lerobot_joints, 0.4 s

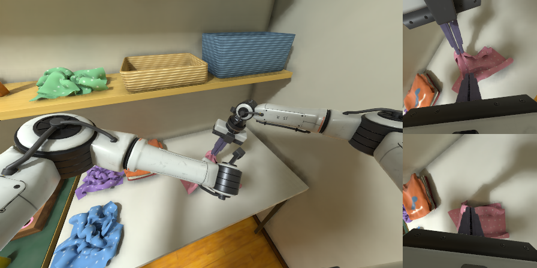R joints 83 44 -93 86 -86 61 63, 559 -167 907, 17 33 -93, -36 -86 -37, 3. L joints 91 -10 -112 94 -129 77 73, 461 -123 902, 61 -6 -79, -56 -74 -38, 2. Torso joints 399. Base. Head -12 40. Camera 153 -18 1377, 75 -16 -64, -21 -98 0
{"right_j1.pos": 83.1, "right_j2.pos": 43.7, "right_j3.pos": -93.5, "right_j4.pos": 86.3, "right_j5.pos": -86.1, "right_j6.pos": 61.1, "right_j7.pos": 63.5, "right_grip.pos": 2, "left_j1.pos": 91.2, "left_j2.pos": -10.4, "left_j3.pos": -112.4, "left_j4.pos": 94.0, "left_j5.pos": -128.9, "left_j6.pos": 77.0, "left_j7.pos": 72.6, "left_grip.pos": 2, "t1.pos": 398.6, "forward.pos": 0.0, "left.pos": 0.0, "turn_left.pos": 0.0, "pan.pos": -11.9, "tilt.pos": 40.1}

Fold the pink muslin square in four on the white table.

{"right_j1.pos": 83.3, "right_j2.pos": 52.5, "right_j3.pos": -92.6, "right_j4.pos": 96.7, "right_j5.pos": -88.0, "right_j6.pos": 53.7, "right_j7.pos": 78.4, "right_grip.pos": 4, "left_j1.pos": 96.9, "left_j2.pos": -7.6, "left_j3.pos": -113.5, "left_j4.pos": 100.5, "left_j5.pos": -129.0, "left_j6.pos": 76.2, "left_j7.pos": 63.3, "left_grip.pos": 1, "t1.pos": 397.8, "forward.pos": 0.1, "left.pos": 0.0, "turn_left.pos": 0.0, "pan.pos": -11.9, "tilt.pos": 40.1}
